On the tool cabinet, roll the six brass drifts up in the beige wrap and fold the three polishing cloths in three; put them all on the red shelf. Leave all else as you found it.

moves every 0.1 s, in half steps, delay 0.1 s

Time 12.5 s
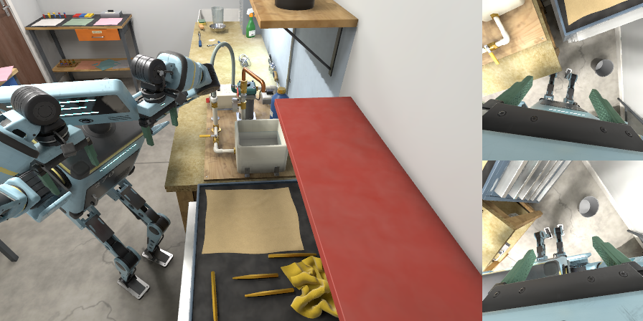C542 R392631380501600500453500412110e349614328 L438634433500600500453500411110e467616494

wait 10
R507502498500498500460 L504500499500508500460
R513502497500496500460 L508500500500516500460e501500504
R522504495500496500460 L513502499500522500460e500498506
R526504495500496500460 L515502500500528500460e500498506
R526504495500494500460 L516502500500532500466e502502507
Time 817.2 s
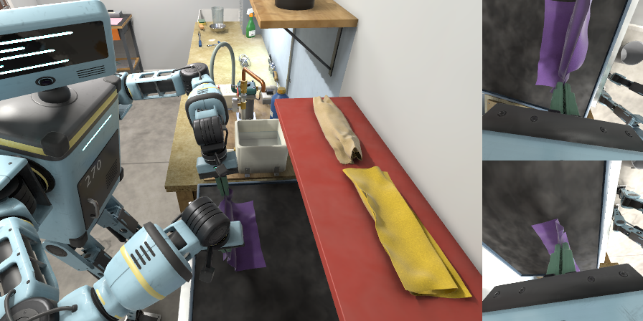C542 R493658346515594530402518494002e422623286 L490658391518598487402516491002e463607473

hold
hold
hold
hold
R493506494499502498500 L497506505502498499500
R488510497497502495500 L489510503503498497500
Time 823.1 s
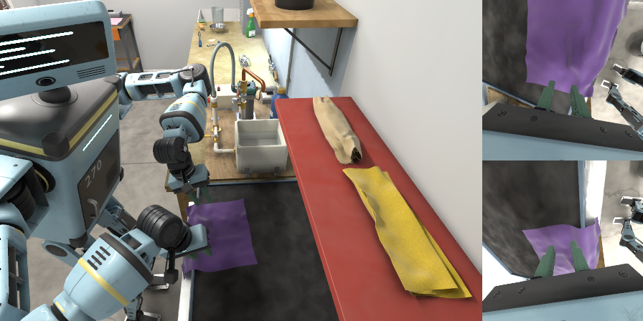C542 R479671348531593522407534489030e412628279 L475671392532595499406532492030e462607469

R543516509499506502500e533502523 L540516506503500503500
R543518509499504502500e531502523 L540518506503500503500
R545516510 L540520506
R543522511 L540524504
R541520511 L540522504
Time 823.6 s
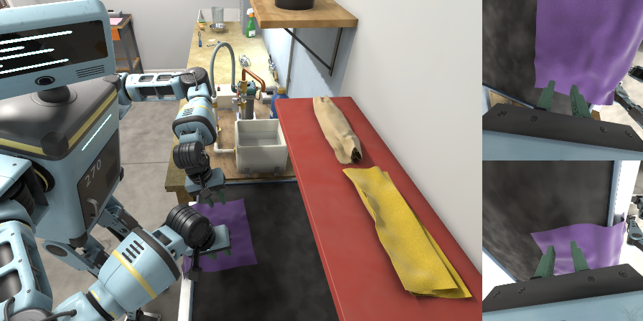C542 R491675350529593520405531492030e421630285 L485676394530595502405530493030e463611469

R537520510 L536520505
R529518508 L530518504
R521514506 L522514502
R515510504 L514510502
R508504502 L508504500
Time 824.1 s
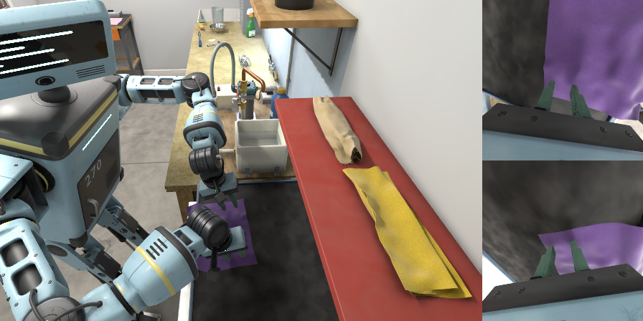C542 R499680352529593520405531492030e425632290 L494680395530595502405530493030e463615468

hold
R500500500500502500500 L500500500
R500500500
hold
hold
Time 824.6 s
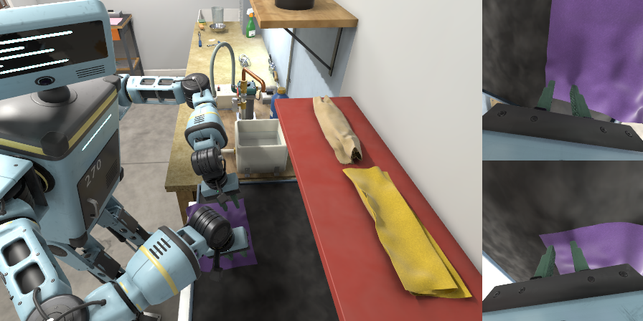C542 R500680353529593520405531493030e426632290 L494681395531595502405531493030e463615468

L500502500
hold
L500504500
L500506500
L500506500
L500504500
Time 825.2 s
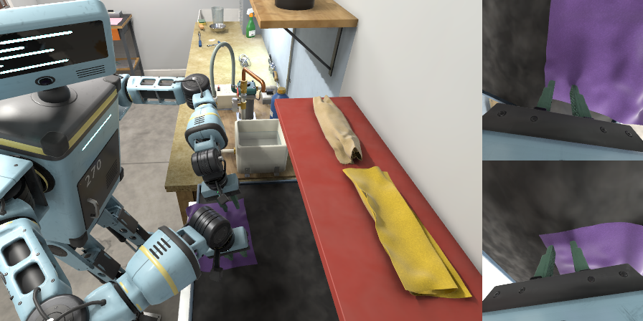C542 R500680353529593520405531493030e426632290 L494682395531595502405531493030e463615468

L500504500e499494496
L500504500e501494496
L500504500
L500506500
L502502501
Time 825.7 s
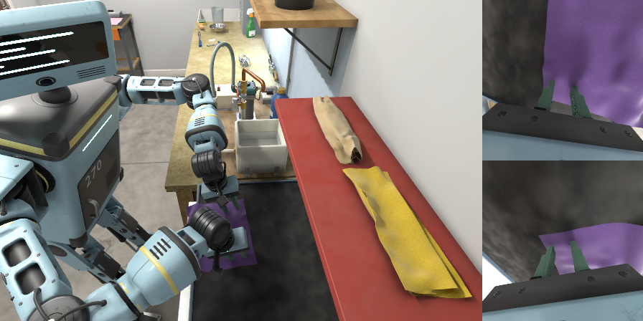C542 R500680353530593520405531493030e426632290 L494683395531595502405531493030e463615468

R500504500 L500502500
hold
hold
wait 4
R500502500
R500504500
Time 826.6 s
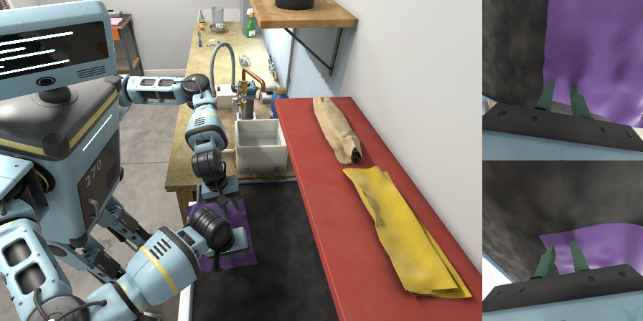C542 R500681353529593520405531493030e426633290 L494683395531595502405531493030e463615468

R500504500
R500504500
R500506500
R500506500
R500504500
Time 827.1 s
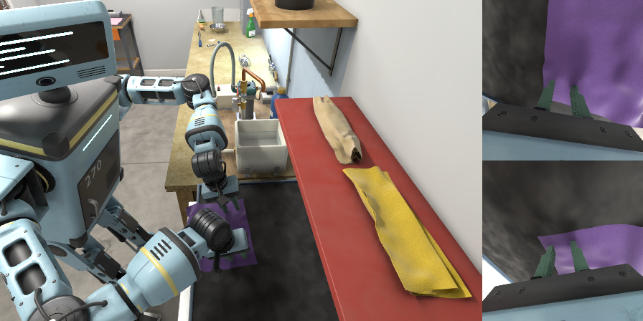C542 R500682353530593520405532493030e426633290 L494683395531595502405531493030e463615468

R500500500
hold
hold
L500500500
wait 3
R502502499 L505502497
R505502495 L509502496
R508502494 L514502493
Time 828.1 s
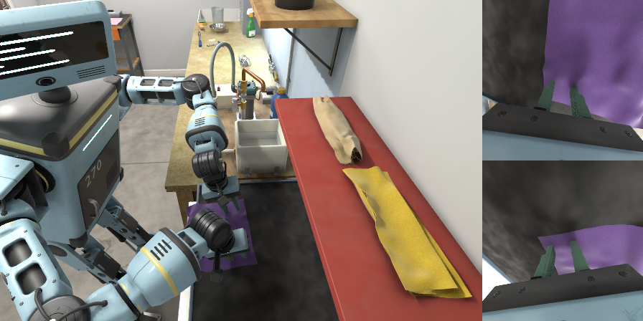C542 R500682352529593520405531493030e426633290 L495683395531595502405531493030e463615467

R512502493 L517502492
R513502491 L517502492
R513502491 L517500492
R513502489 L517500490
R513502491 L519498491
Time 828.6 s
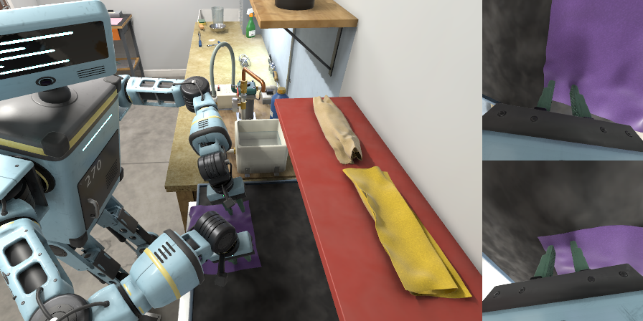C542 R504682350529593520405531493030e426633291 L500683393530595502405531493030e463616464

R513500491 L519498491
R513500491 L519500491
R513500491 L519502491
R513500491 L519502493
R512500493 L517504492
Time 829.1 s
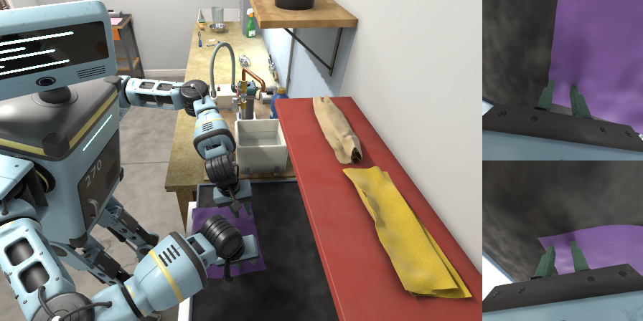C542 R507682348529593520405531493030e427633292 L505683390530595502405530493030e462618460

R510502492 L514504493
R508502494 L511504497
R505502497 L507502498
hold
R502502499 L502502499
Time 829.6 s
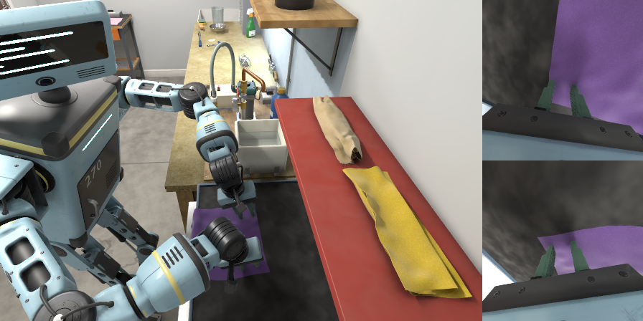C542 R509682346529593520405531493030e428633292 L507683389530595502405530493030e462618459

hold
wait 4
R500504500
L502504501
R502504501 L504504499
L506502500
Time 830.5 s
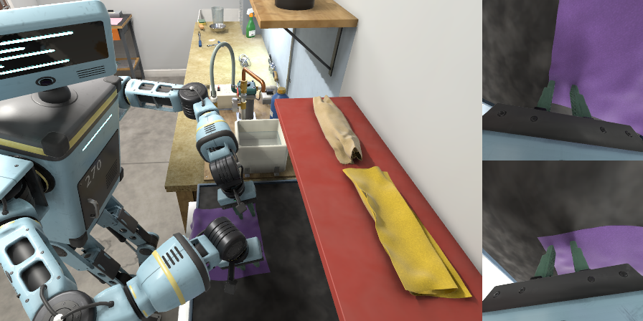C542 R509682346530593520405532493030e428633292 L507683389531595502405531493030e462619458

L510502501
R504502499 L512502501
L512502501
R504504501 L512500501
R504502501 L510500501
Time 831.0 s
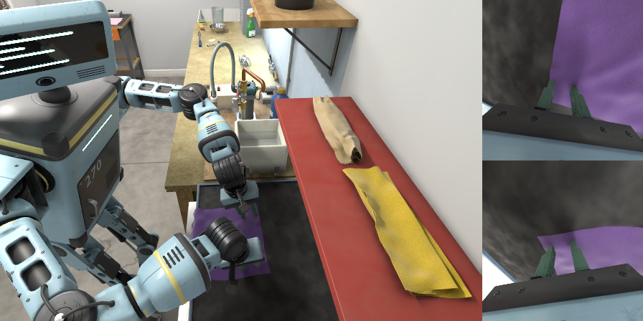C542 R509682346529593520405531493030e428633293 L510683389530595502405530493030e462619457

L508500500
L506502500
R502502501 L504502499
hold
L502502501
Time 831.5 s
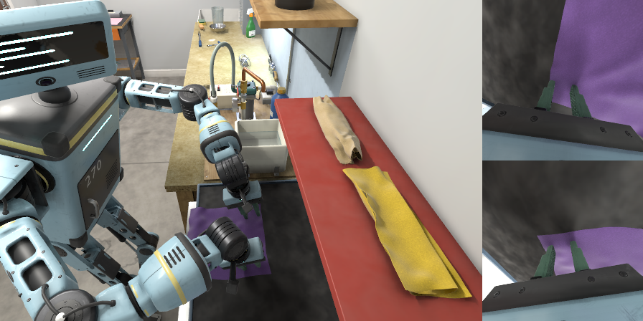C542 R510682346529593520405531493030e428633293 L511683389531595502405531493030e462619457

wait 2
R496492499495498497500 L496490501501500496500
R490480497487494493500 L489478501502500494500
R483466495482492489500 L482466504500500492500
R473462493480490489500 L472464505501500490500
R461470492485490486500 L455468505502500486500
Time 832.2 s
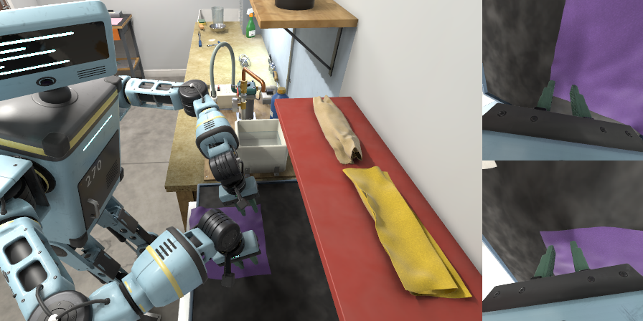C542 R506676345535593511408537483030e426630290 L507677390536593502407536493030e462615461

R449480491496490484500 L441478505502500484500
R442488491502490484500 L432486505501500482500e500470516
R440492490504490485500 L431490504501500482500
R438494492506490485500 L430494506502500484500
R440494490506492485500 L430494506502500484500
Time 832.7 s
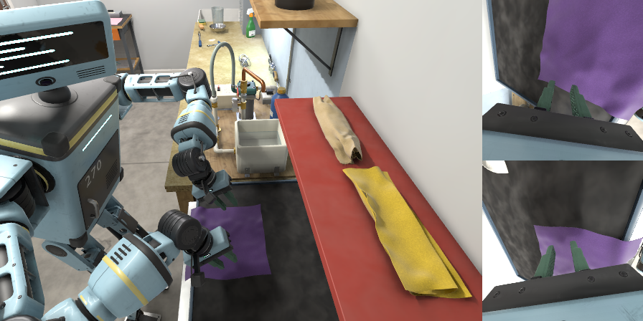C542 R490672343548587515417550475030e411629278 L490673391551586503415552494030e462608464

R440494490506492487500 L428494506503500482500
R439496490504490486500 L428494506503500482500e494482478
R438500492504490485500 L430498506500500484500e493484473
R440504492506492485500 L430502506501498482500
R442516493506490485500 L434516505502498478500
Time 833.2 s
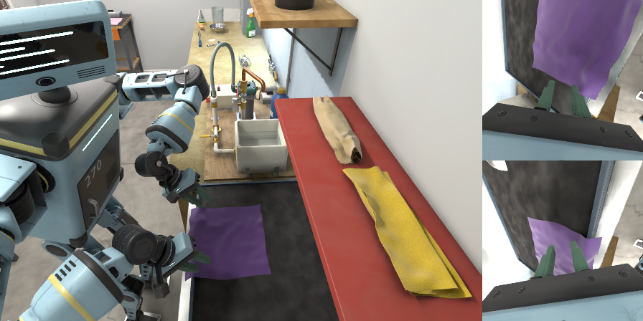C542 R474672340558578523427563472030e390627269 L470672393566575504425566494030e460604458

R445526496506488487500 L441526503503500474500
R455532498505490489500 L452532502502500476500
R465530499504492491500 L463532500502500478500
R473526499504492493500 L473528501502500484500
R481518501 L481518501501500488500
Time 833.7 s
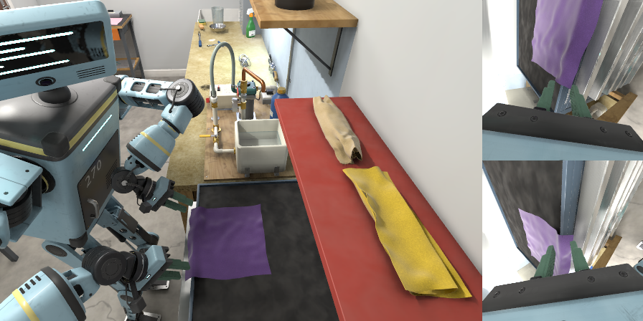C542 R462679340564570531437571469030e375625267 L458679394580559506441580496030e457610443

R489510501502498499500 L491510502
L498504501
hold
hold
R502502499
R502504501 L502502501
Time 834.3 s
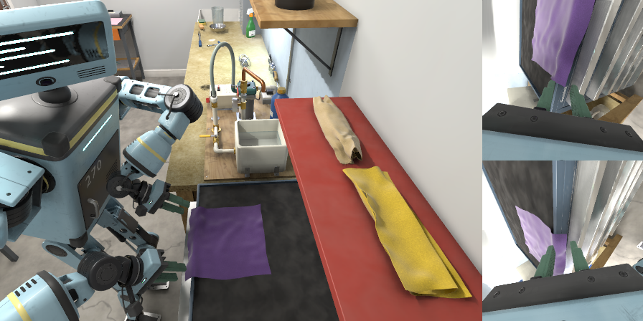C542 R461681340564569533438572469030e374625267 L457681394582557506443582496030e456612441

R504508501 L504504501
R506510502 L506506502
R506510502 L506506502
R506510502 L506506502
R506510502 L504504501502500501500
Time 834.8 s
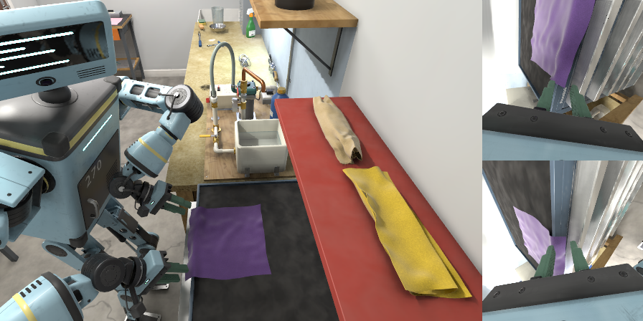C542 R462683340564570533438572469030e375626267 L458682394582557506443582496030e456612442

R506510502498500499500 L506504502
R506508502 L506504502
R508508502 L508504502
R508506502 L510504501
R508504502 L510502501
